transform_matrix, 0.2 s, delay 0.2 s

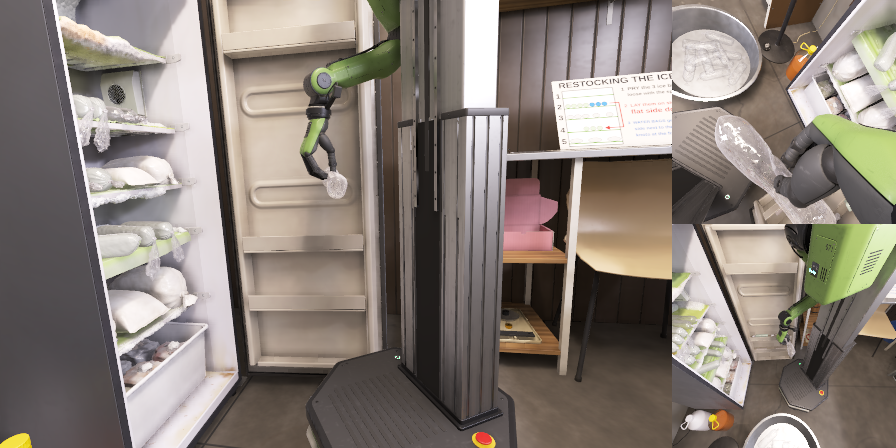R 118 -165 843, -55 0 -84, 84 -3 -55, 0, tips 17 46 121, 20 62 125, 4 60 124, -13 61 121. Base. Camera 443 715 882, -34 -92 -19, -93 36 -5
matrix: 0.028 0.837 -0.546 0.118 0.999 -0.033 0.001 -0.165 -0.017 -0.546 -0.838 0.843; gripper: 0.000; thumb: 0.017 0.046 0.121; index: 0.020 0.062 0.125; middle: 0.004 0.060 0.124; ring: -0.013 0.061 0.121
base: 0.000 0.000 0.000

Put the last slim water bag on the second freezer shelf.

matrix: 0.028 0.839 -0.543 0.115 0.999 -0.033 0.000 -0.165 -0.018 -0.542 -0.840 0.844; thumb: 0.017 0.058 0.116; index: 0.020 0.052 0.122; middle: 0.004 0.057 0.122; ring: -0.013 0.060 0.120
base: 0.013 0.000 0.017
